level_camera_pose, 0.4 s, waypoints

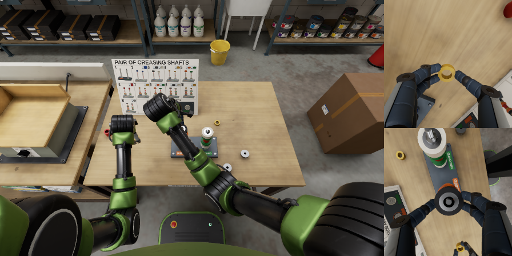R -50 657 400, 20 98 -7, -18 -3 -98, 42, tips 0 -29 144, 12 31 146, -12 30 146. L -288 761 413, 0 100 1, -42 -1 91, 25, tips 0 21 145, 12 -21 146, -12 -22 146. Base. Head 0 58. Camera 857, 0 85 52, 100 0 0
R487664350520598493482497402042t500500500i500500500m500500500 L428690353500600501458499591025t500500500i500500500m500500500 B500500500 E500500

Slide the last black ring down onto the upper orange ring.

R487670350520598494482497402028t500505499i500495499m500496499 L428690353500600501458499591010t500492498i500507498m500508498
